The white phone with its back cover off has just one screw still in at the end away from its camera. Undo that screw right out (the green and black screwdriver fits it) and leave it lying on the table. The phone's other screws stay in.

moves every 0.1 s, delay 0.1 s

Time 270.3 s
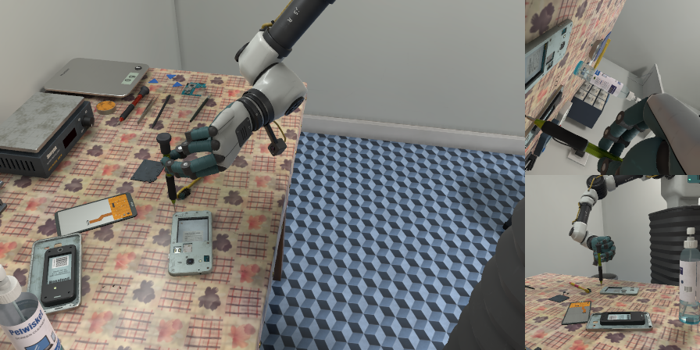C541 R468617387402520492508499400005t515537624i524557625m506557625r490537558l479540553e549536420

R500498493500529501500
R499498493500533500500
R499497493500535500500
R498497493500534500500
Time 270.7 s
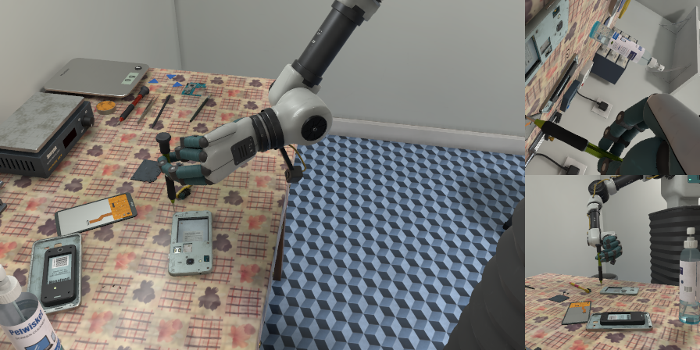C541 R468616386410520538461499408005t515537624i524557625m506557625r490537558l479540553e561545421

R497498493500533500500
R495498493500535501500
R493498493500539501500
R492499493500542500500
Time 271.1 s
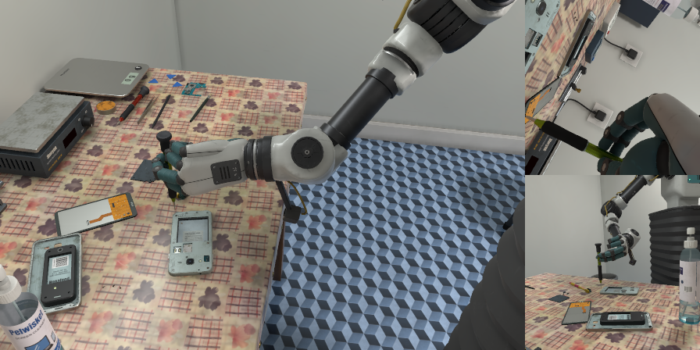C541 R467616386434520572426498433005t515537624i524557625m506557625r490537558l479540553e573565412

R492500494501545499500
R491500496501547499500
R491499496500547500500
R492498498500544500500
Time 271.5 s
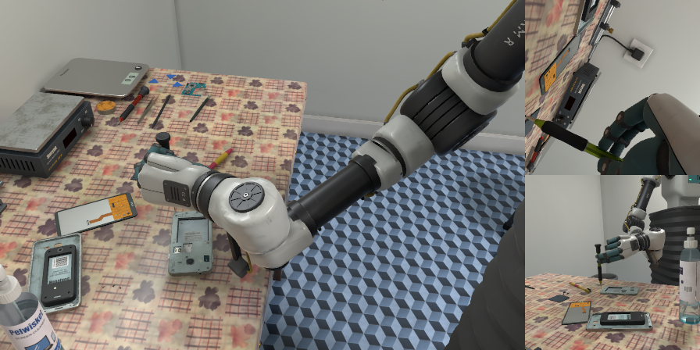C541 R466617386489520597401499489005t515537624i524557625m506557625r490537558l479540553e567589380

R493497499501541500500
R495496500501534501500
R496496501501527501500
R498497501500520501500
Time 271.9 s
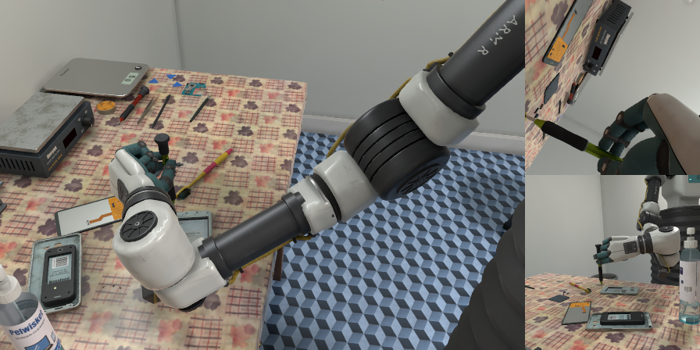C541 R465617385540520590409499541005t515537624i524557625m506557625r490537558l479540553e544587355

R499497501500514500500
R500500500500508500500
R501501500
hold
